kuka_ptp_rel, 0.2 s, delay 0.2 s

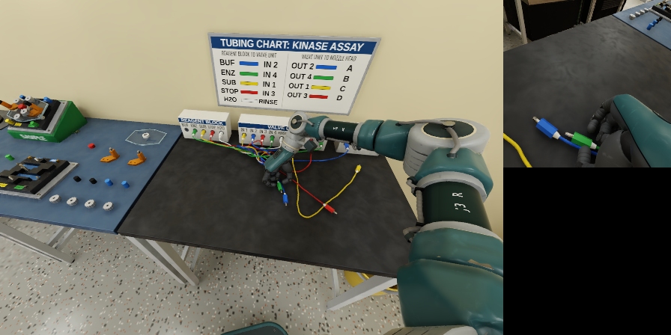R joints 92 46 -112 76 -49 72 115, 514 -197 7, -31 -13 -94, 2 99 -14, 10, tips 17 29 106, 17 65 108, 7 43 74, -10 40 66, -21 39 59. Torso joints 656. Base. Head -12 46. Camera 132 -20 528, 68 -14 -72, -20 -98 0

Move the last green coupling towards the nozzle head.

PTP_REL {A1 -1.38, A2 0.38, A3 0.91, A4 -0.88, A5 1.44, A6 0.03, A7 -2.02}
